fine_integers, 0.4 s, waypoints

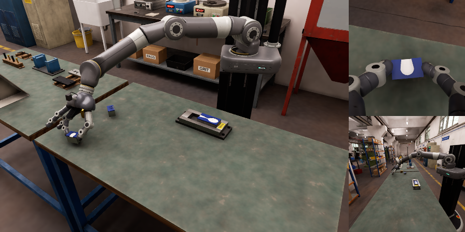R 643 -683 54, 64 -15 -75, -24 -97 0, 44, tips 0 -34 176, 30 114 165, 0 33 178, -30 113 166. Camera 1383 -95 708, -81 -17 -56, -19 98 -2
64309,-68320,5400,28487,-3427,10658,4370,0,-3432,17568,3034,11435,16510,0,3268,17799,-3034,11341,16638

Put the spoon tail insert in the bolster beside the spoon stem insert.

62134,-63260,11175,28451,-3510,10648,2891,0,-1047,16798,3034,10132,17348,0,-490,16316,-3034,10696,17085
